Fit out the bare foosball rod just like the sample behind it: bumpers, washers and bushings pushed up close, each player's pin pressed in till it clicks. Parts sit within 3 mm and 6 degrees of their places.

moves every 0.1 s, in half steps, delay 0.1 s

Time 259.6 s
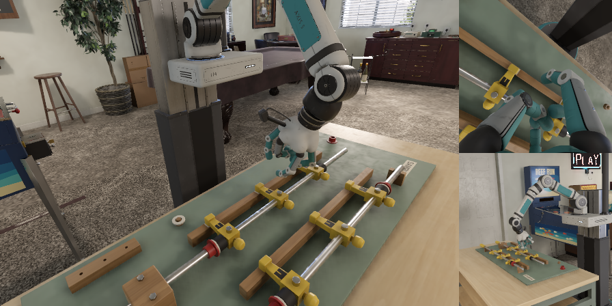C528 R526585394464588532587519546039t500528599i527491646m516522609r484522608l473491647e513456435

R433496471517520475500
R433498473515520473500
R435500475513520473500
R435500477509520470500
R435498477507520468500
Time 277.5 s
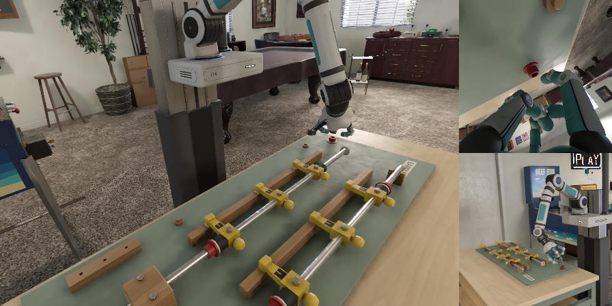C528 R593594465533572562537430561039t500528599i527492647m516522609r484522608l473492647e536458454

R495504514513496489500
R496502508508498492500
R496500504
R498498502
hold
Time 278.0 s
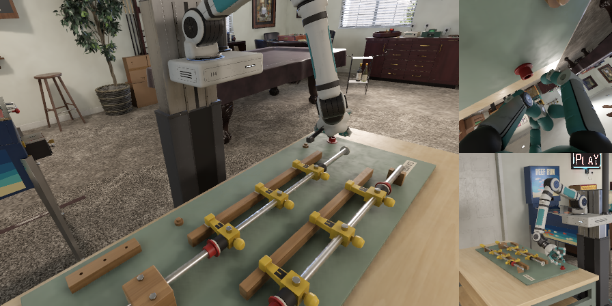C528 R593595468537562570529421554039t500528600i527492647m516522609r484522608l473492647e537463450

hold
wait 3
R498502500
R498510500
R498518502
R498522502
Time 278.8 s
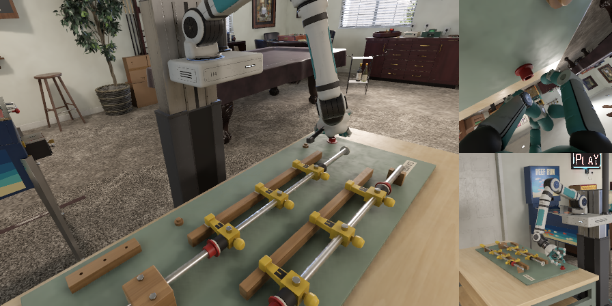C528 R593596468537562570529421554039t500528600i527492647m516522609r484522608l473492647e538464450

R498522500
R498520500
R496514500
R498506500
R498502500
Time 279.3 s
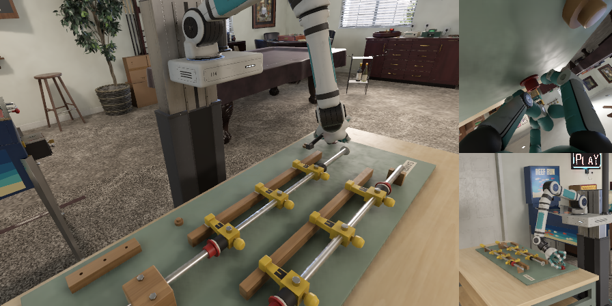C528 R593602469536562570529421554039t500528599i527492647m516522609r484522608l473492647e540469449

hold
hold
hold
Ri494502501l506501501
hold
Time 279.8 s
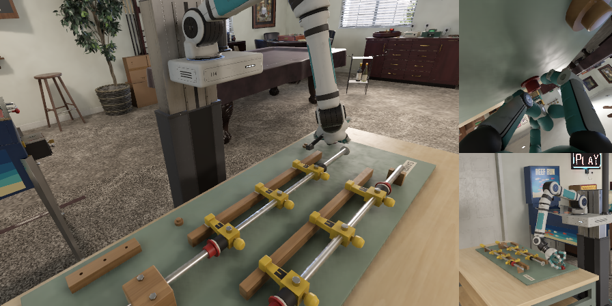C528 R593602469537562570529421554039t500528600i527492647m516522609r484522608l473492647e540469449

Ri494502501l506502501
Ri494502500l506502500
Ri494502500l506502500
Ri493502499l507502499
Ri492502498l507502499
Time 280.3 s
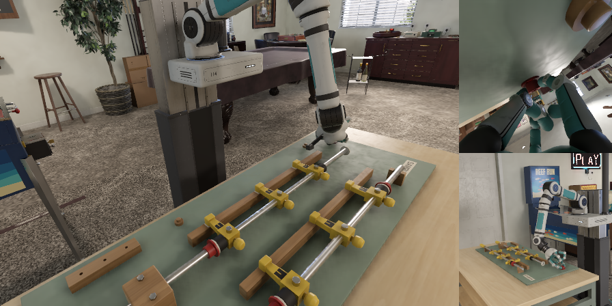C528 R593602469537562570529421554039t500528599i519494649m516522609r484522608l481494649e540469449

Ri491502498l508502498
Ri490501497l509502498
Rl510502497
Rl510501496
hold
